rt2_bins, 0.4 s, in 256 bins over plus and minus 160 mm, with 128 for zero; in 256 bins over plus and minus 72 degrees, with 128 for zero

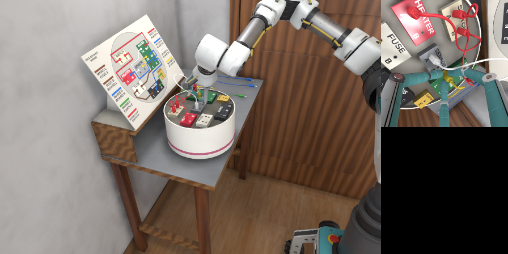R 669 -148 947, 30 -46 -84, 40 -74 54, 10, tips 0 -10 200, 11 6 200, -11 5 200. Base. Camera 351 764 1553, 29 -73 -61, -94 -32 -7

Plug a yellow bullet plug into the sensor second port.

0 128 127 122 128 128 128 255 128 128 128 126 128 127 129 128 128 128 128 128
